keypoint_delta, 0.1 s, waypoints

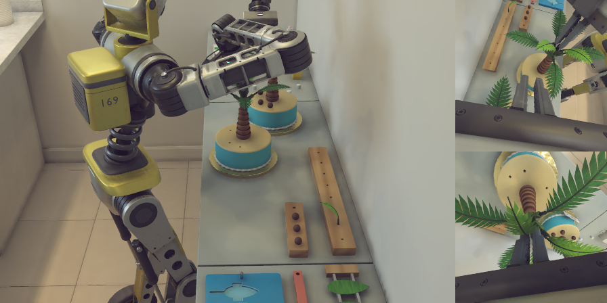R 34 728 1514, 22 95 23, -72 -1 69, 6. L 99 672 1661, 2 71 -70, -100 2 -1, 11. Base. Camera 1001, -1 54 84, 100 1 0

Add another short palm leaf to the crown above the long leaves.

R500496500502501496496501502 L500500500500499501500499501 B500500500
